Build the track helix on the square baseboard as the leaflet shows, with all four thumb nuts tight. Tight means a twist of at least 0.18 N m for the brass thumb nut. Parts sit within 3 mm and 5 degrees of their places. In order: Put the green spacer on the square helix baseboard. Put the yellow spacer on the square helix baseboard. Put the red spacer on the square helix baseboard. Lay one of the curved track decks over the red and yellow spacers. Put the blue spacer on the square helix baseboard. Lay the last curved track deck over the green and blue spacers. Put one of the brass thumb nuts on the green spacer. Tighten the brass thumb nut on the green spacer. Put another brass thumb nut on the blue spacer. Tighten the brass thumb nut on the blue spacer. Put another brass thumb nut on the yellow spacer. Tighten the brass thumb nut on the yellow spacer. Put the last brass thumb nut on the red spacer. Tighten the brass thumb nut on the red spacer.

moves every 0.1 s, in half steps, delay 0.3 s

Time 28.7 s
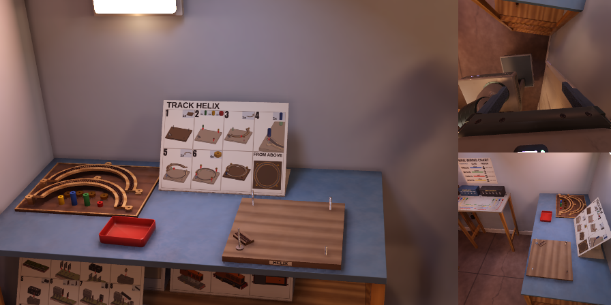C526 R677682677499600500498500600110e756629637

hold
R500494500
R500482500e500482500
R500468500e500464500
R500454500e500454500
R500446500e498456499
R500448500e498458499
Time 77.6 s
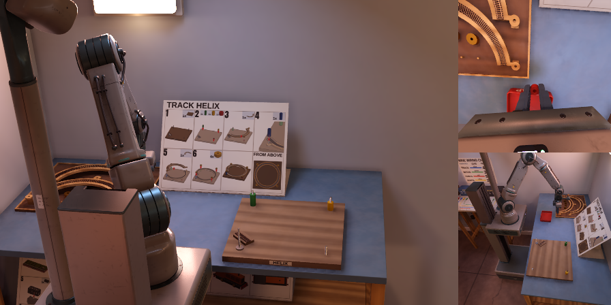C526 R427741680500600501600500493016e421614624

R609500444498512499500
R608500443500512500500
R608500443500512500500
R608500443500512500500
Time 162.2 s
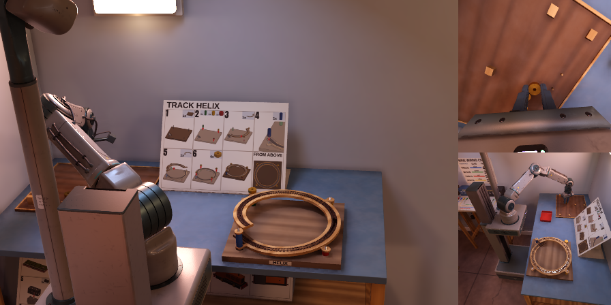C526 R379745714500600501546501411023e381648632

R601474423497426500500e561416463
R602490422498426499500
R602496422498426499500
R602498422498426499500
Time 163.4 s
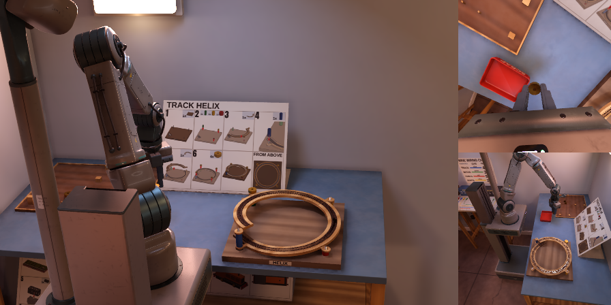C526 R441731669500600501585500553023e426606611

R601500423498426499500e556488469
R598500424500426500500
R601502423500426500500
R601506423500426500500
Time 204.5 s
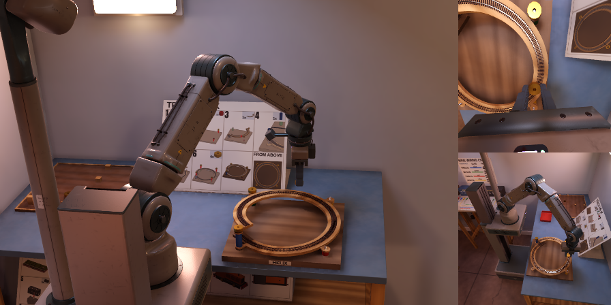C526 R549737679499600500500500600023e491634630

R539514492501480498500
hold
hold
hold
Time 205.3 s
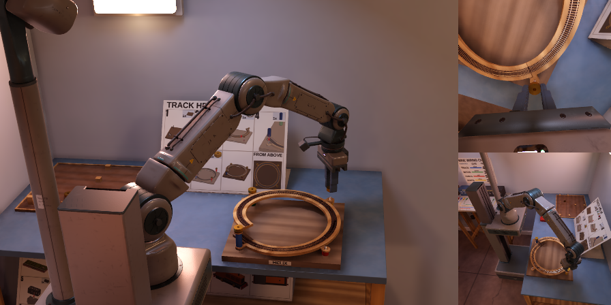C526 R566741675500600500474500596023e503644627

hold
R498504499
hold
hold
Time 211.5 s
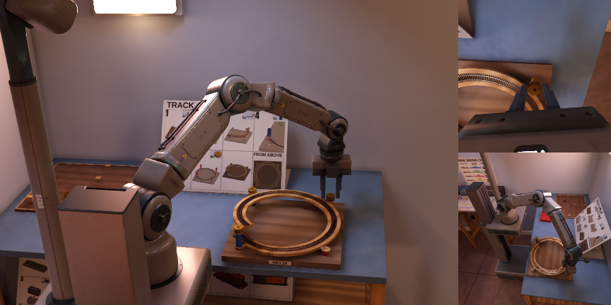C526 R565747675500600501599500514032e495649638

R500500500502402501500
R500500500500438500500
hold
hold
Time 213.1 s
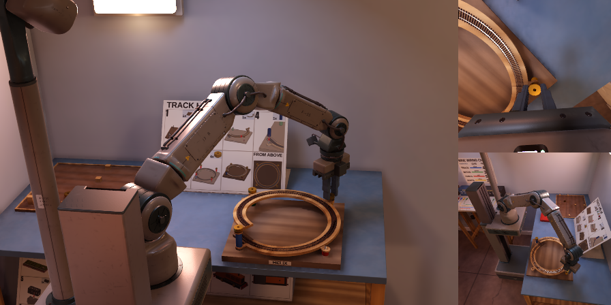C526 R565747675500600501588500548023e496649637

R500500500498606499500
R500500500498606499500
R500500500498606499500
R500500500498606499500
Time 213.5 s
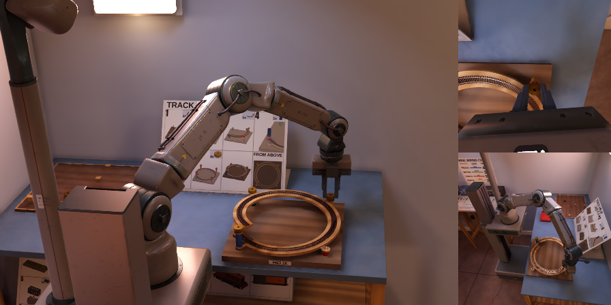C526 R565747675500600501596500472023e492651642

R500500500498606499500e483520522
R500500500498604499500
R500500500498604499500
R500500500498606499500
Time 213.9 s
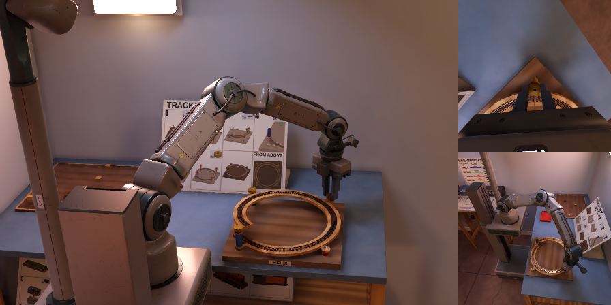C526 R565747675500600500548500412023e489655646

R500500500498606499500e487522518
R500500500498606499500
R500500500498606499500
R500500500500606500500
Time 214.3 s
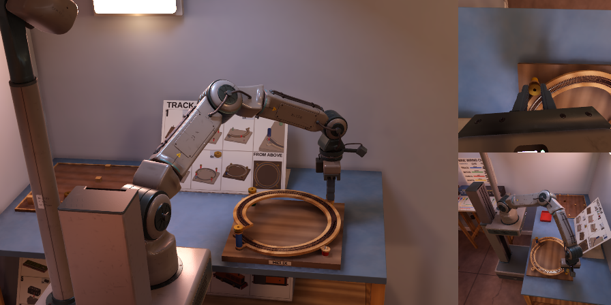C526 R565747675500600500472500404023e487658649

R500500500500606500500e490522515
R500498500498606499500
R500498500498606499500
R500498500500606500500
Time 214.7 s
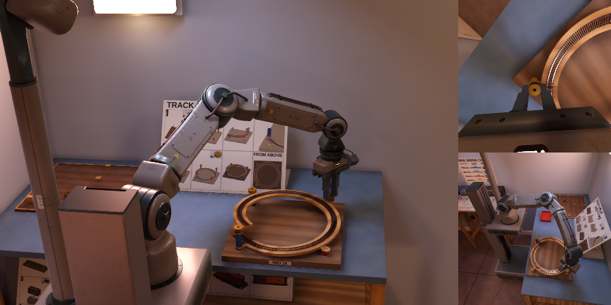C526 R565747675500600500412500452023e485662652

R500498500500598500500
R500498500500562500500e495512506
R500498500500524500500
hold
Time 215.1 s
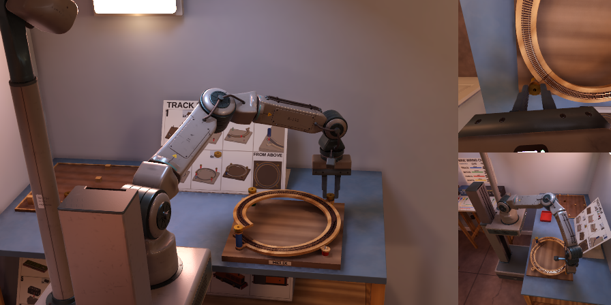C526 R565747675499600500404499528023e483666654

hold
hold
hold
R500498500500500500514
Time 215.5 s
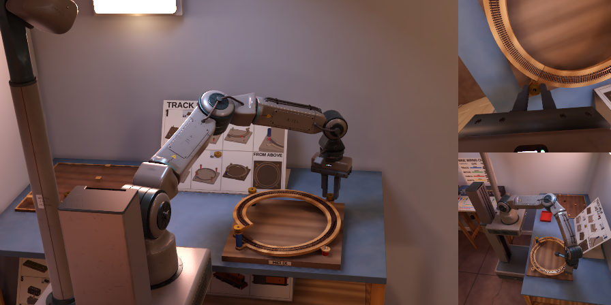C526 R565747675499600500411499545023e483667654

R500498500500500500509
hold
hold
R500502500500476500500
R500500500500434500500
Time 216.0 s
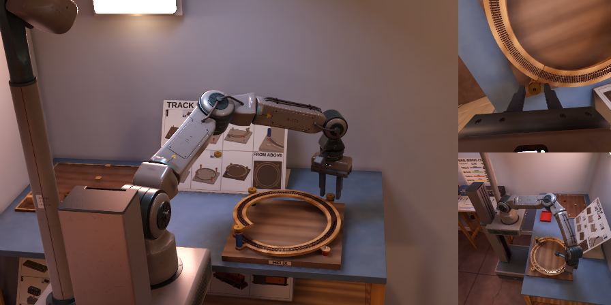C526 R565747675499600500411499545032e483667654

R500500500500404500500
R501500498500396500500e504488493
R500500500500394500500
R499500502500394500500
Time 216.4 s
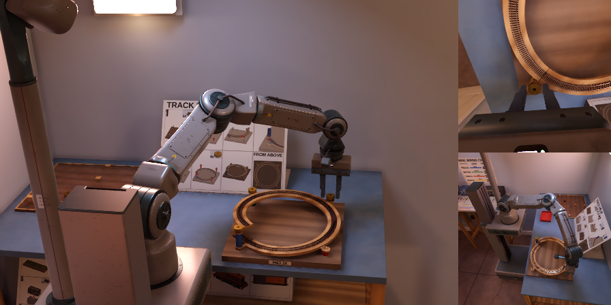C526 R565747675500600500400500505032e484664653

R500500500500394500500
R501500498500394500500
R501500498500394500500e508484488
R500498500500396500500
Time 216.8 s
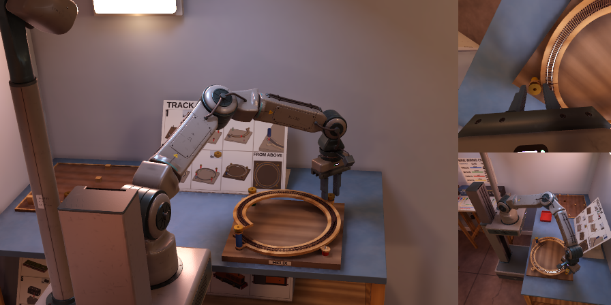C526 R565747675500600499426500433032e485661651

R498500499499396502500
R500500500502394501500
R500500500502394501500e512484486
R500498500500394500500
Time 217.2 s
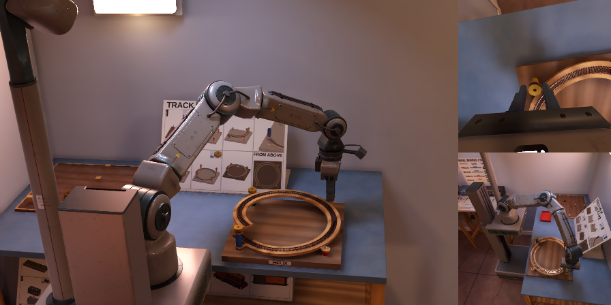C526 R565747675501600499494499400032e487657648

R499500502500394500500
R500500500500394500500
R501500498500394500500
R500498500500396500500e513488482
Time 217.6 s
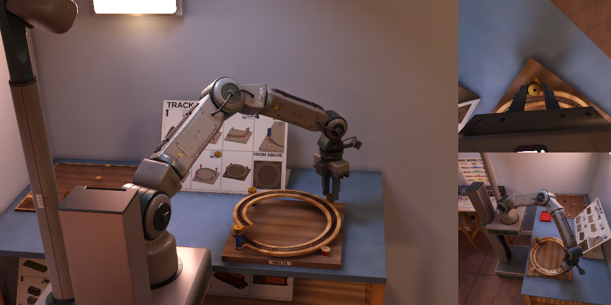C526 R565747675501600500567500425032e490653644

R499500502500396500500
R497500500500394500500
R500498500500394500500
R501500498500394500500
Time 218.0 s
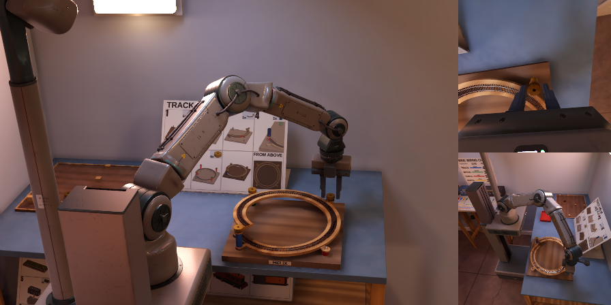C526 R565747675501600500600500494032e494650640

R500500500502394501500e517494480
R500500500502394501500
R499500502500418500500
R500500500500460500500
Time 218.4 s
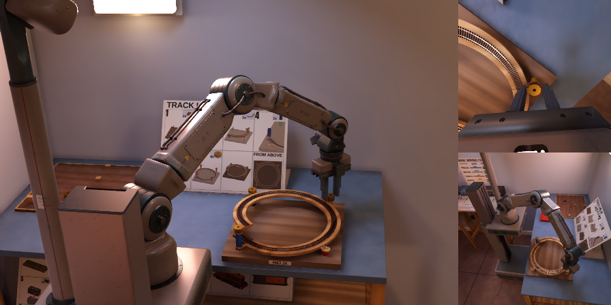C526 R565747675500600501575500566032e498648635

hold
hold
R501500498500502500486
hold
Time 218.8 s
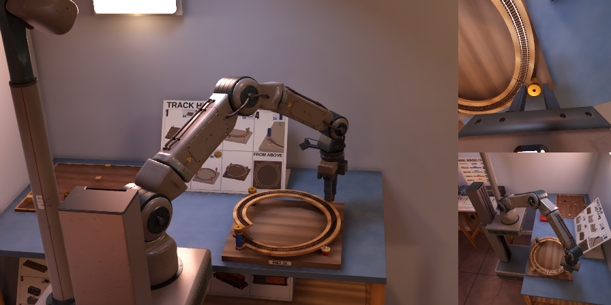C526 R565747675500600501545500589032e499647633

R500500500
hold
R500500500500522500500
R500500500500564500500
R500500500498596499500
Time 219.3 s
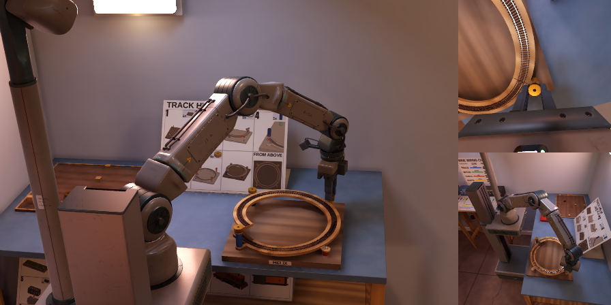C526 R565747675499600501546500589023e499647633

R500500500498606499500
R500500500498606499500e479510527
R500500500498604499500
R500500500498604499500
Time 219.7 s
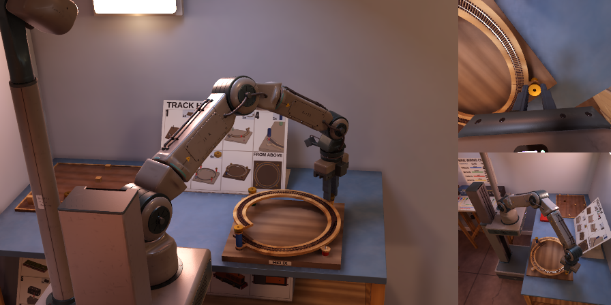C526 R565747675500600501583500556023e497648636

R500500500500606500500
R500498500500606500500e482516524
R500498500500606500500
R500498500498606499500
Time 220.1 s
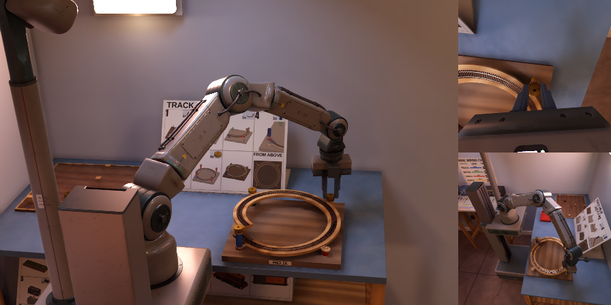C526 R565747675500600501598500481023e493651641

R500498500498606499500
R500498500498606499500
R500498500498606499500e486520519
R500498500498606499500
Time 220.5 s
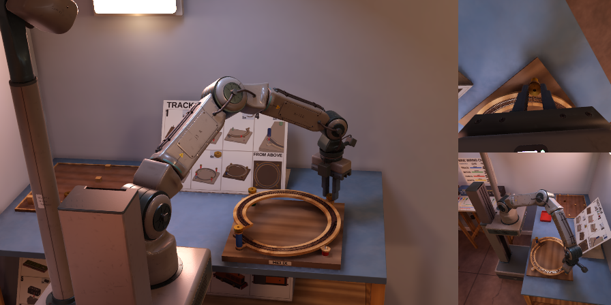C526 R565747675500600500556500417023e489654646

R500498500500606500500
R500498500500606500500e488522516
R500498500498604499500
R500498500498604499500
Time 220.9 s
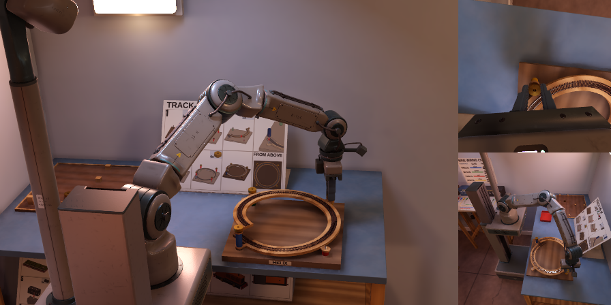C526 R565747675500600500481500402023e487658649

R500498500500606500500
R500498500500606500500
R500498500500606500500e490520512
R500498500500606500500
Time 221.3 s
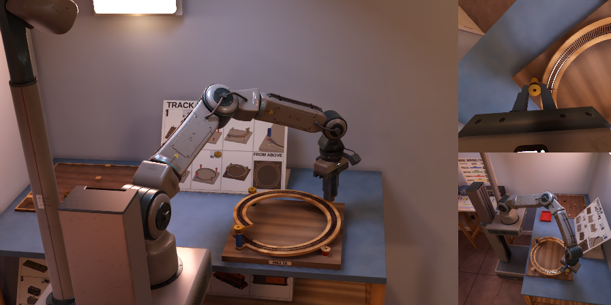C526 R565747675500600499418500443023e485662652

R500498500498606499500
R500498500498582499500
R500498500500540500500
R500498500500512500500
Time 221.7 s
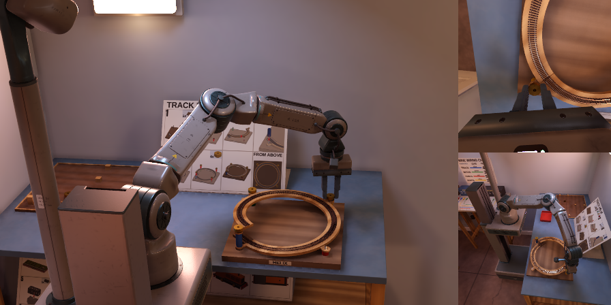C526 R565747675499600500402499518023e483666654

hold
hold
R500498500500500500515
R500498500500500500509
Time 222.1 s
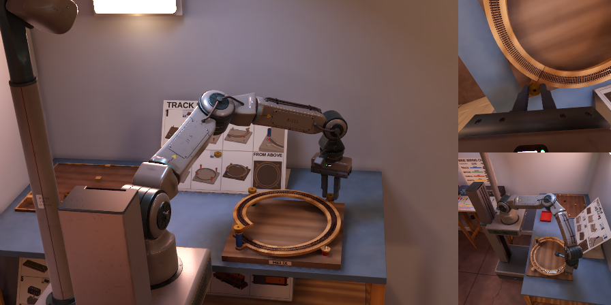C526 R565747675499600500411499545023e483667654

hold
R500500500
R500500500500474500500
R500500500500430500500e503494497
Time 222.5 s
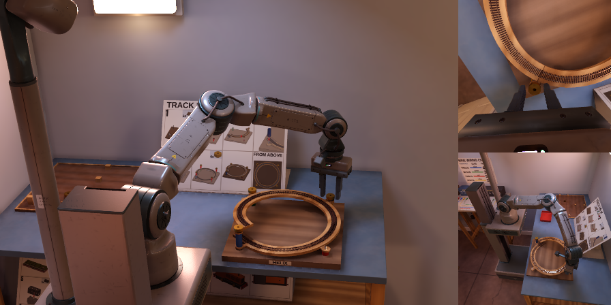C526 R565747675499600500411500545032e483666654

R501500498500398500500
R501500498500388500500
R498500499500388500500e508482491
R499500502500388500500
